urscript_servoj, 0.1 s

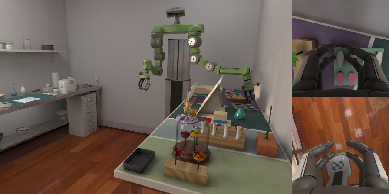R joints 0 -33 36 112 142 115 -116, 421 -197 115, 37 0 -93, -20 -98 -8, 31, tips 18 -24 146, 18 23 147, -18 23 147, -18 -23 147. L joints 72 9 47 36 21 -94 149, 220 729 54, -5 25 -97, 98 20 0, 25, tips 18 21 146, 18 -20 147, -18 -20 146, -18 20 146. Torso joints 819. Base. Camera 2063 559 437, -89 -40 -22, -41 91 1
servoj([0.0041, -0.5701, 0.6301, 1.9590, 2.4784, 2.0054, -2.0262]) # right
rq_move(192) # right
set_thumb([0.018, -0.024, 0.146]) # right
set_index([0.018, 0.023, 0.147]) # right
set_middle([-0.018, 0.023, 0.147]) # right
set_ring([-0.018, -0.023, 0.147]) # right
servoj([1.2550, 0.1559, 0.8206, 0.6224, 0.3605, -1.6403, 2.5963]) # left
rq_move(205) # left
set_thumb([0.018, 0.021, 0.146]) # left
set_index([0.018, -0.020, 0.147]) # left
set_middle([-0.018, -0.020, 0.146]) # left
set_ring([-0.018, 0.020, 0.146]) # left
set_torso([0.819])
set_base([0.000, 0.000, 0.0000])

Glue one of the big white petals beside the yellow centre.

rq_move(191) # right
set_index([0.018, 0.024, 0.147]) # right
set_middle([-0.018, 0.024, 0.147]) # right
set_ring([-0.018, -0.024, 0.147]) # right
servoj([1.2536, 0.1668, 0.7948, 0.6130, 0.3474, -1.6099, 2.5874]) # left
rq_move(204) # left
set_index([0.018, -0.021, 0.147]) # left
set_middle([-0.018, -0.021, 0.146]) # left
set_ring([-0.018, 0.021, 0.146]) # left
set_base([0.000, 0.000, -0.0001])
